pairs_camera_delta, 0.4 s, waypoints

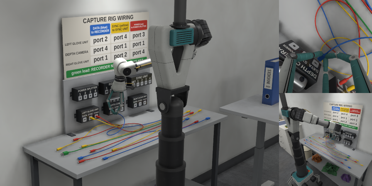R -136 116 2494, -12 93 36, -52 25 -82, 7, tips 0 -16 198, 3 4 195, -7 5 197. Base. Camera 843, 1 -97 -26

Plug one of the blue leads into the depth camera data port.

position x=-4 y=-1 z=+1 rotation rx=+1.9 ry=-2.3 rz=+0.8 grip=-7 thumb thumb_x=+1 thumb_y=+12 thumb_z=-4 index index_x=-6 index_y=-5 index_z=-3 middle middle_x=+10 middle_y=-13 middle_z=-6 | base forward=+0 left=+0 turn_left=+0.0
